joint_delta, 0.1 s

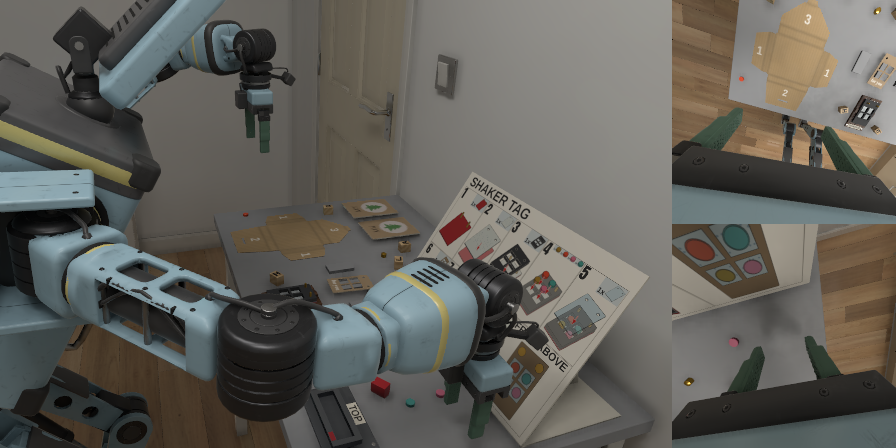R joints 117 59 -90 74 89 -85 18, 575 -474 44, 1 1 -100, -6 -100 -1, 57. L joints 152 49 -99 106 -66 98 -122, 468 243 256, 0 0 -100, 0 -100 0, 110. Torso joints 356. Base. Camera 157 -934 622, 36 83 -43, 92 -39 4

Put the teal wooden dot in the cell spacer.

R506510484548503508538470 L497501499501498498500500 T502
